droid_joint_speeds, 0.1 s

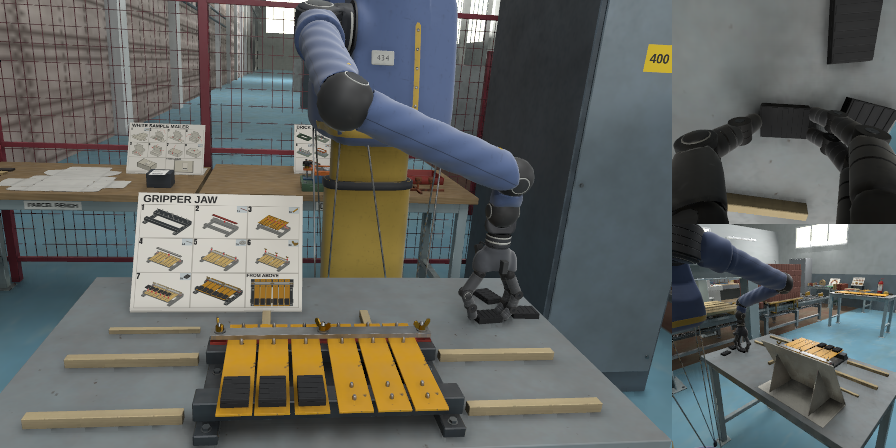R joints 73 4 -110 92 -70 -17 84, 593 155 24, 0 0 -100, -7 100 0, 60, tips 0 -41 176, 15 41 178, -15 41 178. Torso joints 921. Base. Camera 1698 -451 607, -94 17 -30, 17 98 5

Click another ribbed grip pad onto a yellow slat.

[0.02, 0.01, 0.02, 0.02, -0.02, 0.01, 0.01, 0.71, 0.000, 0.000, 0.000, 0.000, 0.000, 0.000, 0.000, 0.000, 0.000, 0.001, 0.000, 0.000, 0.00]
